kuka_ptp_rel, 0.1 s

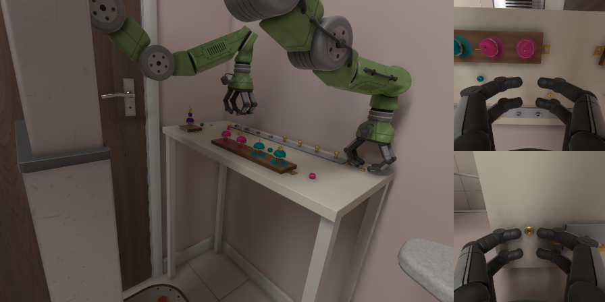R joints 12 30 22 32 148 102 47, 611 -308 3, 0 0 -100, 1 100 0, 21, tips 19 -19 130, 18 19 131, -18 18 131, -18 -18 131. L joints -15 -16 52 78 117 151 42, 447 101 104, 0 0 -100, 1 100 0, 21, tips 18 19 130, 18 -18 130, -18 -18 130, -18 18 130. Torso joints 834. Base. Camera -159 -523 257, 63 70 -32, 76 -65 7

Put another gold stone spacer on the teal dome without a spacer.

R: PTP_REL {A1 -0.02, A2 0.27, A3 -0.43, A4 -0.19, A5 0.21, A6 -0.46, A7 0.23}
R: GRIP(11.9)
R: SET_thumb({thumb_x 0.0, thumb_y 1.0, thumb_z 0.0})
R: SET_index({index_x 0.0, index_y -1.2, index_z 0.0})
R: SET_middle({middle_x 0.0, middle_y -1.2, middle_z 0.0})
R: SET_ring({ring_x 0.0, ring_y 1.2, ring_z 0.0})
L: GRIP(21.4)
